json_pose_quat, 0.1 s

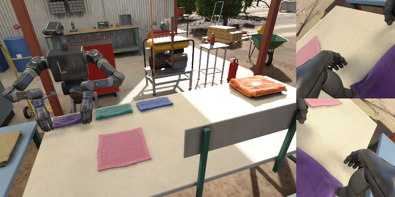R 581 -110 845, -7 7 -99, 98 20 -6, 64, tips 15 7 124, 21 87 126, 4 87 125, -13 87 122, -27 85 110. L 581 109 845, -7 -8 -99, -98 21 5, 65, tips 15 -7 124, 21 -87 125, 4 -86 125, -12 -87 122, -28 -89 109. Base. Camera 1656 297 1516, -85 20 -48, 26 96 -6
{"right": {"position": [0.581, -0.110, 0.845], "rotation": [0.052, -0.631, -0.774, -0.006], "gripper": 0.064, "thumb": [0.015, 0.007, 0.124], "index": [0.021, 0.087, 0.126], "middle": [0.004, 0.087, 0.125], "ring": [-0.013, 0.087, 0.122], "little": [-0.027, 0.085, 0.110]}, "left": {"position": [0.581, 0.109, 0.845], "rotation": [0.051, 0.630, -0.775, 0.008], "gripper": 0.065, "thumb": [0.015, -0.007, 0.124], "index": [0.021, -0.087, 0.125], "middle": [0.004, -0.086, 0.125], "ring": [-0.012, -0.087, 0.122], "little": [-0.028, -0.089, 0.109]}, "base": [0.000, 0.000, 0.000]}

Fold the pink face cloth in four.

{"right": {"position": [0.575, -0.111, 0.880], "rotation": [0.038, -0.630, -0.775, -0.017], "gripper": 0.065, "ring": [-0.012, 0.087, 0.122], "little": [-0.028, 0.088, 0.109]}, "left": {"position": [0.575, 0.109, 0.880], "rotation": [0.037, 0.630, -0.776, 0.018], "thumb": [0.015, -0.006, 0.124], "middle": [0.004, -0.087, 0.126], "little": [-0.028, -0.088, 0.109]}}
